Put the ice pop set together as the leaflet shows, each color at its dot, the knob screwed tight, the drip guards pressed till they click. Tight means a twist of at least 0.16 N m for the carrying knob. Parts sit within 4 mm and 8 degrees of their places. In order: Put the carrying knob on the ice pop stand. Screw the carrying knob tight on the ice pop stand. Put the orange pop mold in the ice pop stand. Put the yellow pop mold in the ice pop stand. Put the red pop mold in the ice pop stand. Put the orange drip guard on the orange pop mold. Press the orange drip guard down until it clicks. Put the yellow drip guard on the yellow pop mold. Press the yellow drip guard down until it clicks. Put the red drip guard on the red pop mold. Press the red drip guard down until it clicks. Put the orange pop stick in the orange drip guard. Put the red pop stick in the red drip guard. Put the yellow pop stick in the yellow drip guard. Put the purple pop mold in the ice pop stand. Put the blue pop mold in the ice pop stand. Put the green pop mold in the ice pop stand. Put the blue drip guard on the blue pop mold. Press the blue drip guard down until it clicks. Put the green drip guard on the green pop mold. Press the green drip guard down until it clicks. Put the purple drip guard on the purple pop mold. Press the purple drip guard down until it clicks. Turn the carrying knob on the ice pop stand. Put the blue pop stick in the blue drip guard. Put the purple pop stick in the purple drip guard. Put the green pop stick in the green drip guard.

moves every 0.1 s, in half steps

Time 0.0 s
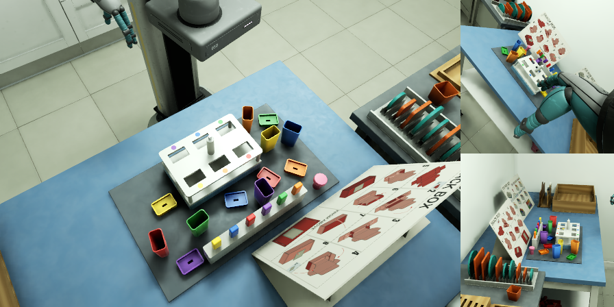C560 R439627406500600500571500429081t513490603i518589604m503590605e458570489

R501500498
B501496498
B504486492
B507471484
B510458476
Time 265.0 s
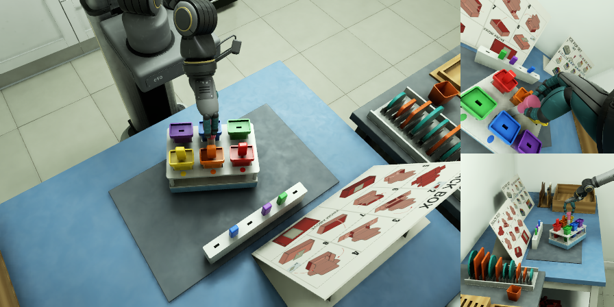C560 R494642350501600500512500401025t513520604i516558605m503558605e446568437

R497490500500470500500
R497490500500464500500
R499490502500460500500
R499490502500458500500
R500490500500456500500
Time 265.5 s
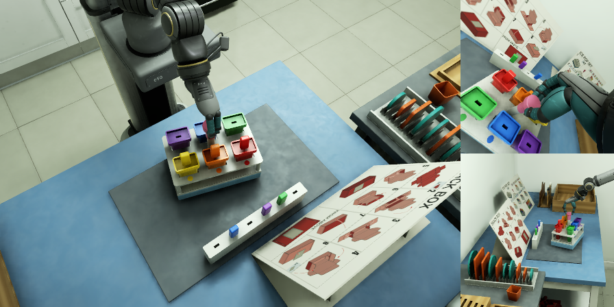C560 R494642351500600501535501406025t513520604i516558605m503558605e445568438

R498488499498458499500e484500488
R498488499498464499500e482502487
R498488499498472499500e484502488
R500490500498480499500e490502490
R500494500e495502494
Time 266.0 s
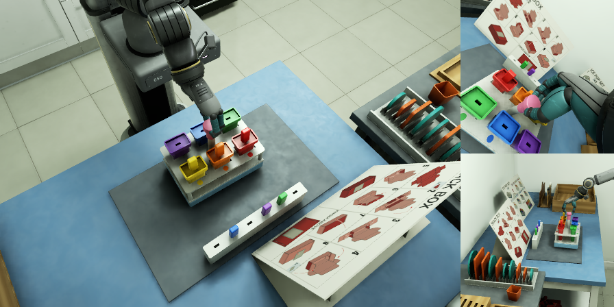C560 R494642351500600501556500417025t513520604i516558605m503558605e442568436

R499496502500494500500e498502496
R499500502e501502496
R499500502e501502496
R500500500e501500496
R500498500e501500496
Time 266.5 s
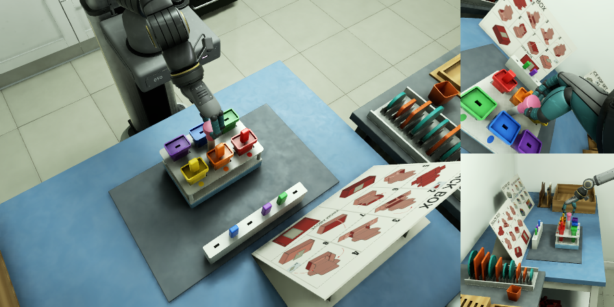C560 R493644351500600501558500419025t513520604i516558605m503558605e441568434

R500498500e502500497
R500498500e501502498
Re503502500
R497494500
hold
hold
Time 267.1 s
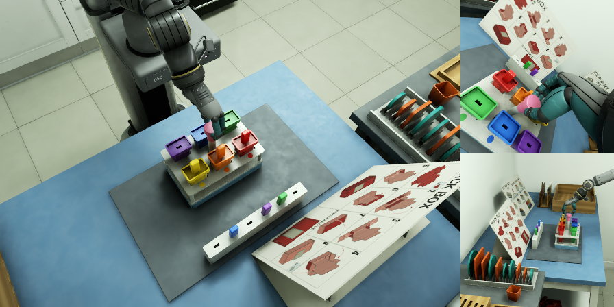C560 R494645351500600501558500419025t513521604i516558605m503558605e441569434

hold
R496496499
hold
R496498499
R497508500t502526491i501481494m500491497
Rt500509498i501493499m500497499
Rt500499500i499500500m500501500
R497506500t500499500i499501500m500501500
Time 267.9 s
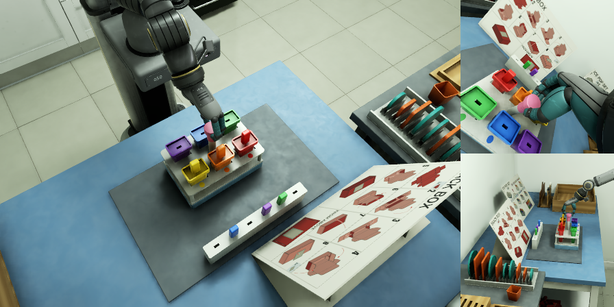C560 R494645350501600500558500419028t513519605i517560606m503559605e441569433

Rt500498500i499502500m500502500
Rt500498500i499502500m500502500
Rt499494500i499505500m500506500
Rt499491500i500509499m500509500
Rt500493500m500507500
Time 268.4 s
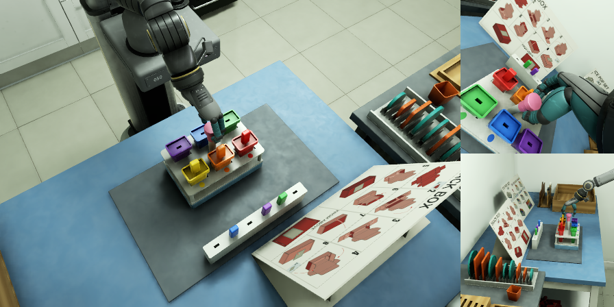C560 R493646351500600500558500419042t513512605i516567606m503567605e441569433

Rt500497500i501503500m500502500
Ri501499500
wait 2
R500484500
R500468500
R500456500
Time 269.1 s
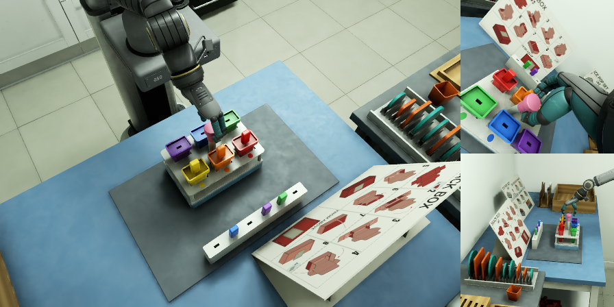C560 R494644351500600500558500419044t513511605i518568605m503567605e441568434

R498456499
R500468497
hold
hold
hold
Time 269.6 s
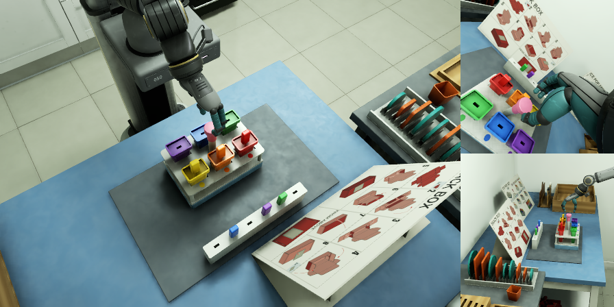C560 R493638351500600500558500419044t513511605i518568605m503567605e443568437

R500498500
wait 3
Ri500501500
Rt500495501i499506501m500492498
Rt500488501i497514501m501476482
Rt500482499i496518499m502470466
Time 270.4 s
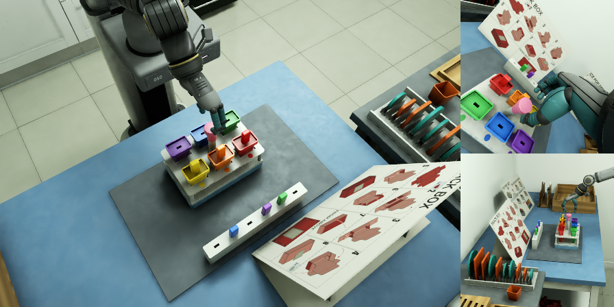C560 R494638351500600500558500419048t513506605i517575607m503558601e443568437

Rt500483498i496514497m502480466
Rm501491476
Ri499503499m500499489
Rm500499493
hold
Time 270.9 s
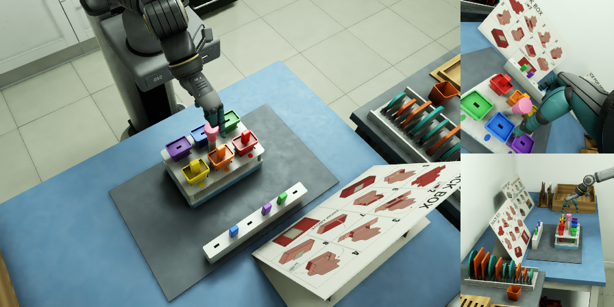C560 R494638351500600500558500419060t513490603i513587604m505537565e443568437

hold
hold
R502480491500504500500t500510501i500494501
R503462482501512498500t500516501i500489501
R508460459505528494500t500515501i500489501
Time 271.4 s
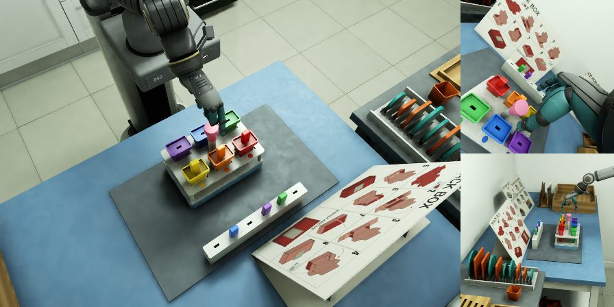C560 R494635349501600501556500417046t513500604i513580605m505537562e443568437

R512474440507544488500t500512500i500488500
R517498423507558483500t500513500i500488500
R518516419506566482500t500514500i500488500
R519528417504568481500i500488500
R519534420503570480500t500506499i500493499
